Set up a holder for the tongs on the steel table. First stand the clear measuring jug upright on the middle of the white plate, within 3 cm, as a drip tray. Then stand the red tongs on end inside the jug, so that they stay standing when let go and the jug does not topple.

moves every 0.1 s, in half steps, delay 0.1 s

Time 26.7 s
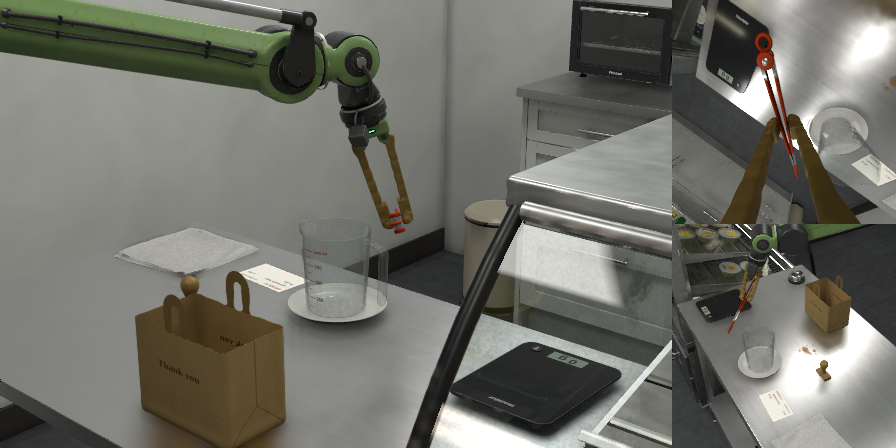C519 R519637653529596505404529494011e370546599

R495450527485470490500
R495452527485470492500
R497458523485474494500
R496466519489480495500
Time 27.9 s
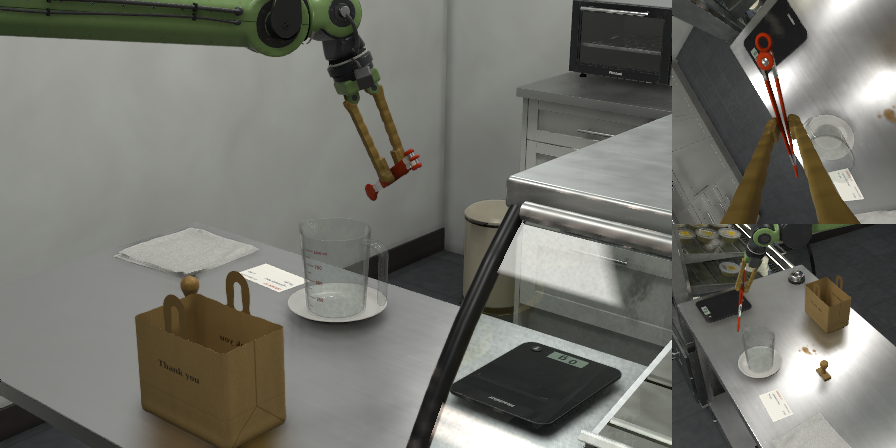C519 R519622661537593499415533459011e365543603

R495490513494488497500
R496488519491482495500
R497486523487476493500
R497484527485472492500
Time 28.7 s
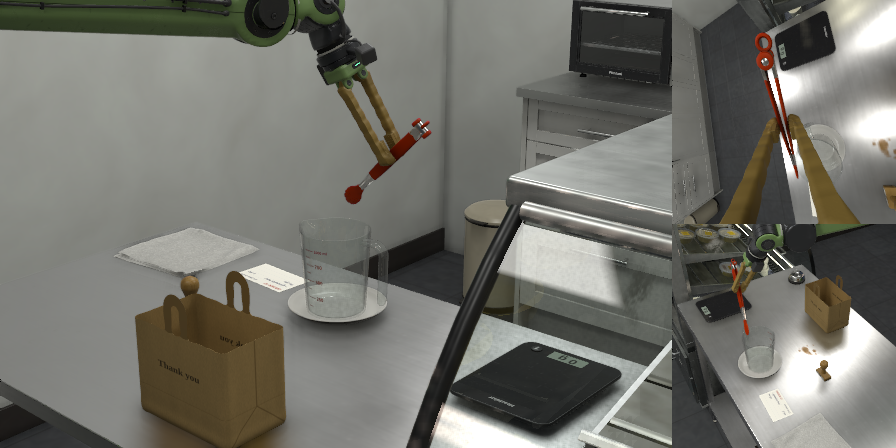C519 R518617669546589496437529428011e362542607

R495482529483470492500
R495480529485470492500
R495480529485470492500
R495482529483468492500
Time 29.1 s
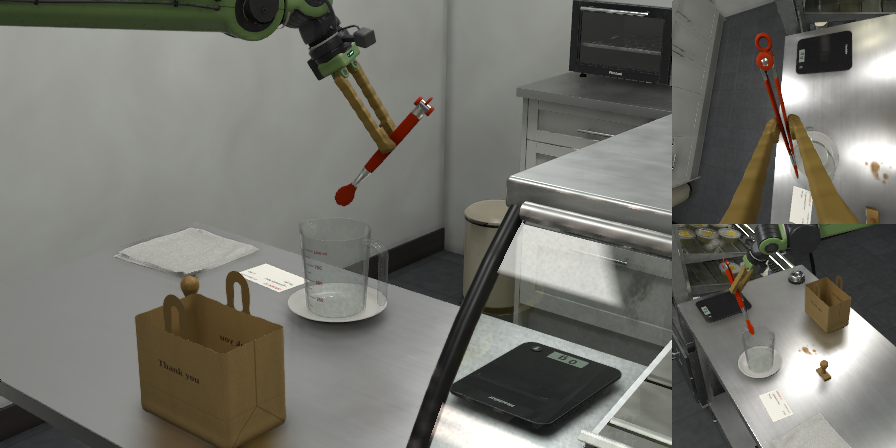C519 R518613675552585496458522412011e360542609

R495484529483468492500
R495484529483470490500
R495488529485470490500
R491494529485470490500
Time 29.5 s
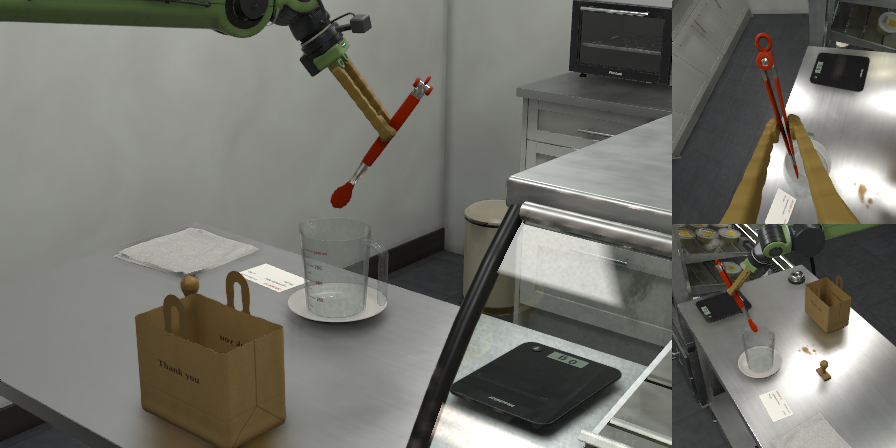C519 R518610681559581498481511402011e357540610

R491502527487470489500
R489514525489470489500
R482540522492470487500
R478564519496472484500
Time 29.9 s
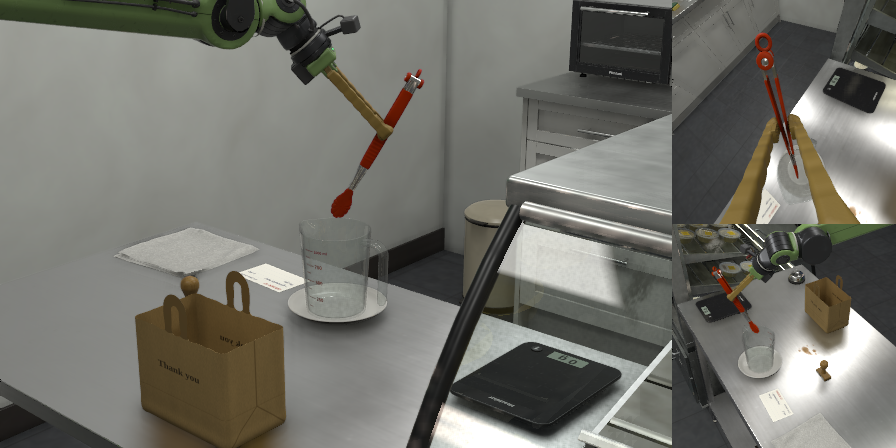C519 R516613687565576505505502400011e354538610

R474578515500476484500
R471584511502478486500
R473584511503478488500
R475580511501478490500
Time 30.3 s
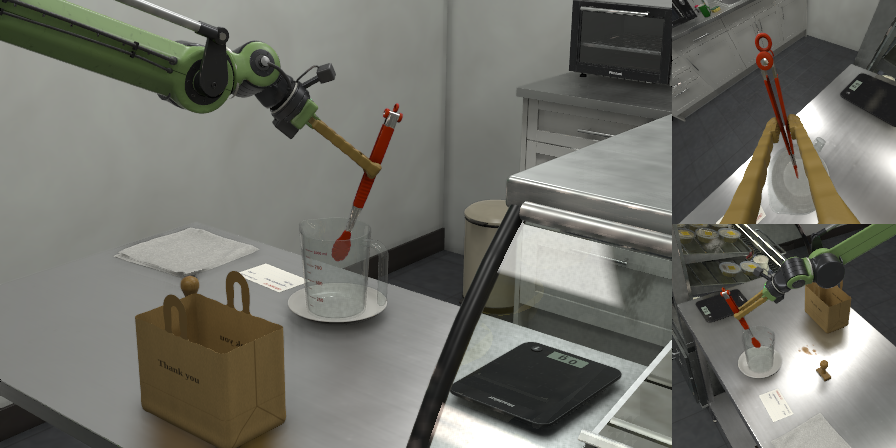C519 R511630689573566518523501403011e351535609

R481566508501484492500
R486548504501492494500
R492532503
R494520503
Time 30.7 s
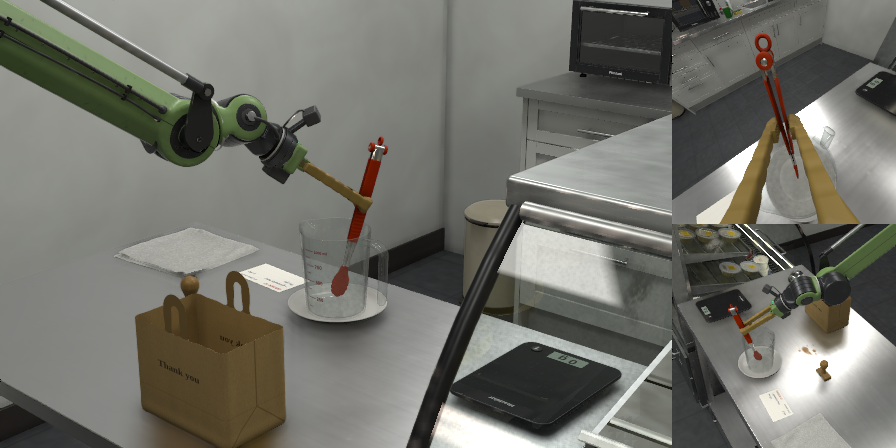C519 R507644690575561526533500406011e353537609

R496508500
R498500500500500500500
hold
hold
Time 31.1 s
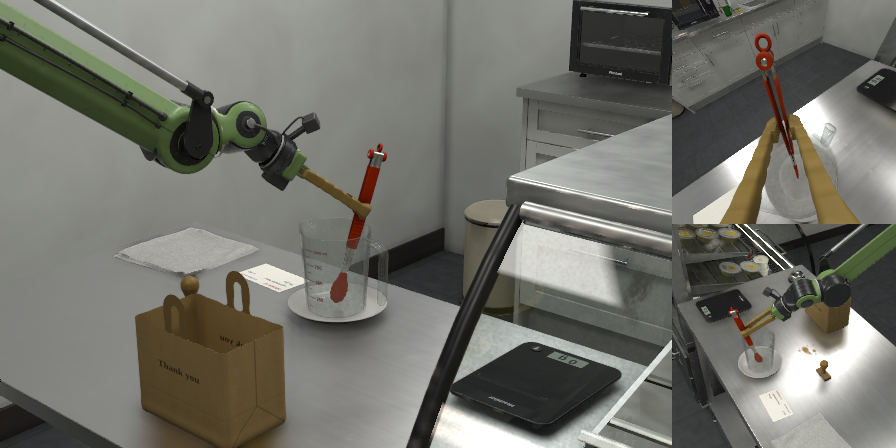C519 R507646690575561526533500406011e354537610

R496498502500500500540
R496498502500500500540
R498498502498500500540
R498498502498500500540
R498498502500500500540
R498498500500500500540
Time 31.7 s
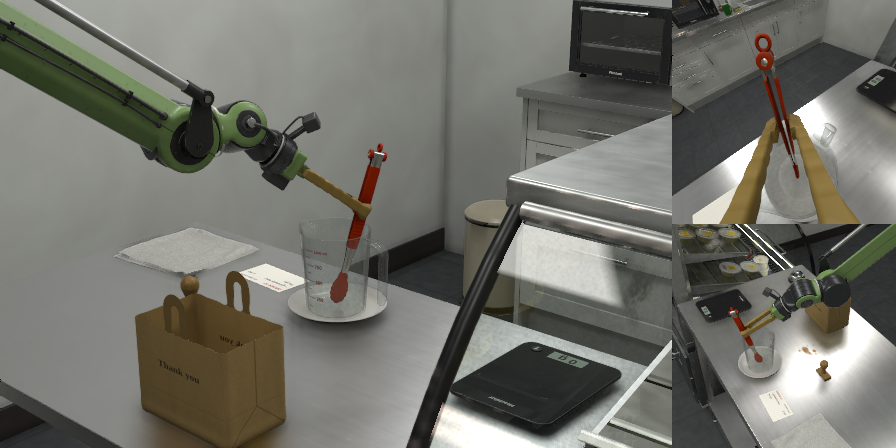C519 R507646691575561526533500406017e354538610

R498498500500500500532
hold
hold
hold
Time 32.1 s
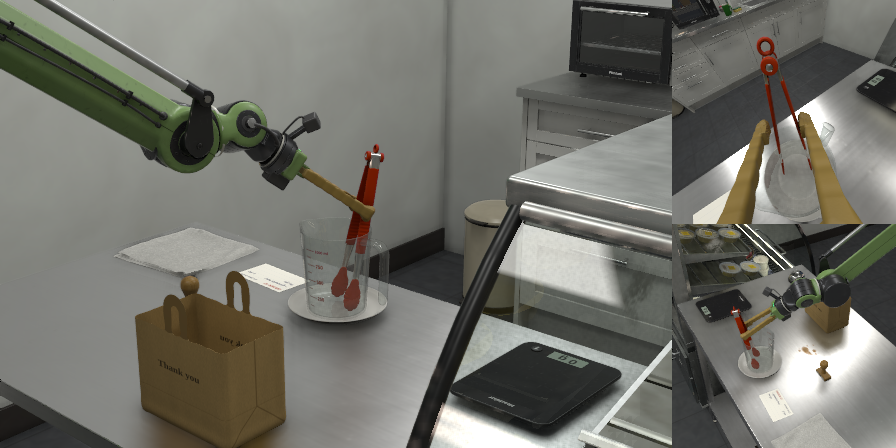C519 R507646690575561526533500406048e354537610

hold
hold
R496498502
R492492501
R484484498
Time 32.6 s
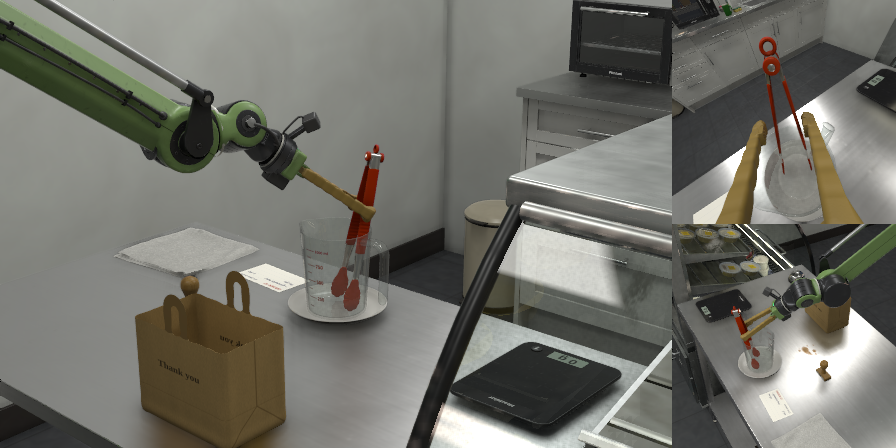C519 R507646690575561526533500406054e354537610

R471468491
R456454487
R444440484
R438432483
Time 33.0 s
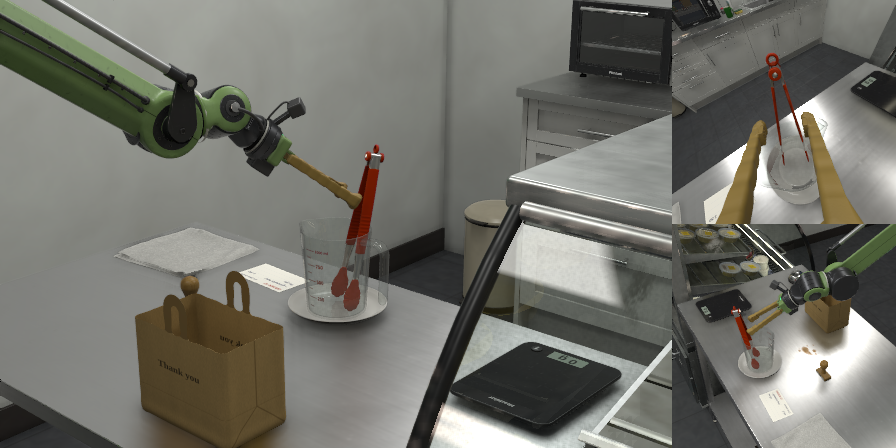C519 R500638688575561526533500406054e348532607

R442438482
R452448485
R469464491
R479478496
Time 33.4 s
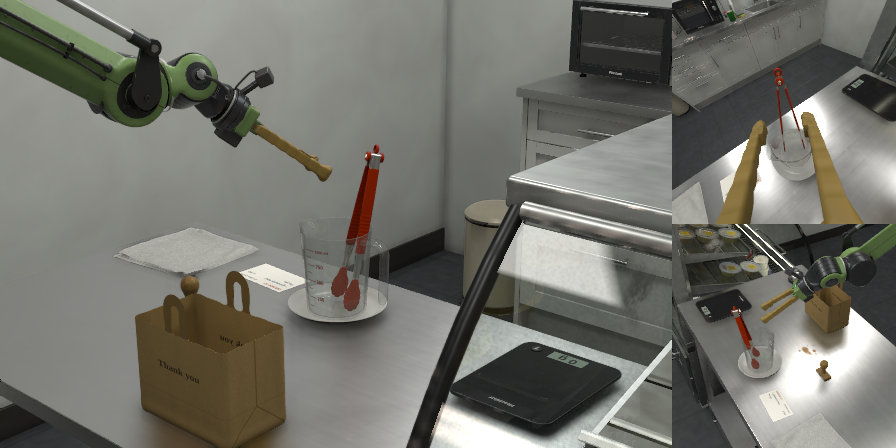C519 R489625684574561526533500406054e336522600

hold
hold
R498498502
hold
hold
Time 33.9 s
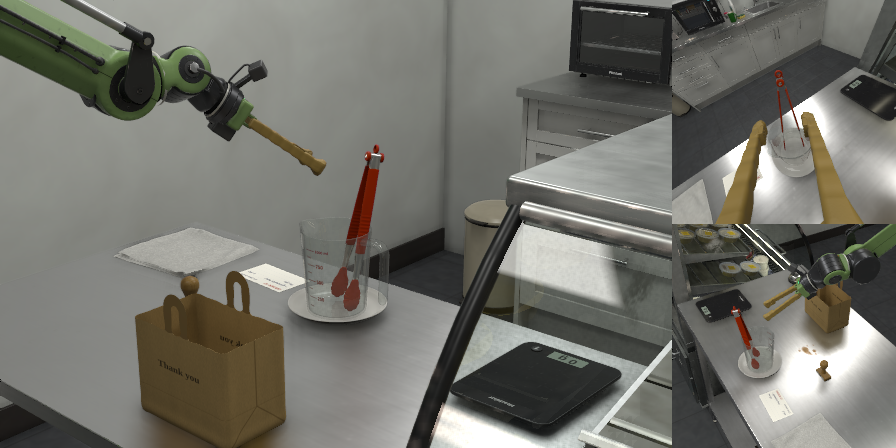C519 R487623683575561526533500406054e333520598

hold
hold
hold
hold
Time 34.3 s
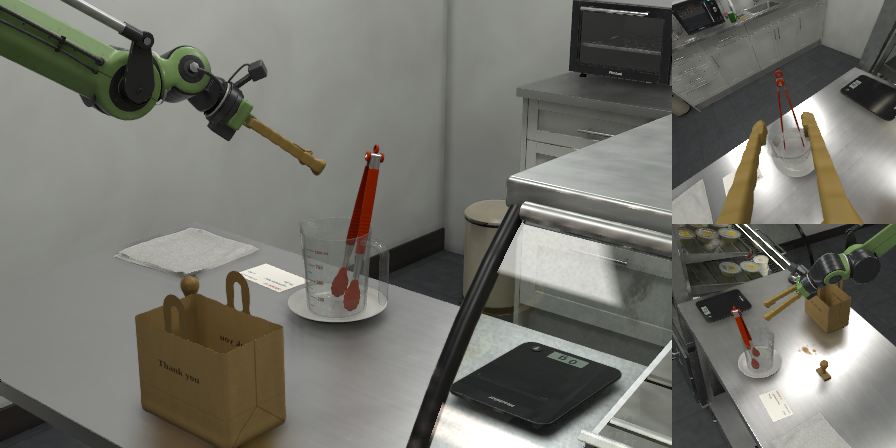C519 R487623683575561526533500406054e333520598

hold
hold
hold
hold
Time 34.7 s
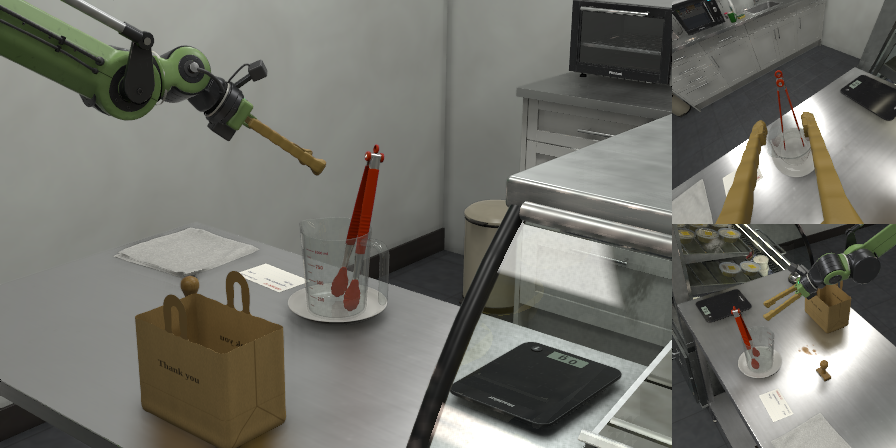C519 R487623683575561526533500406054e333520598

done
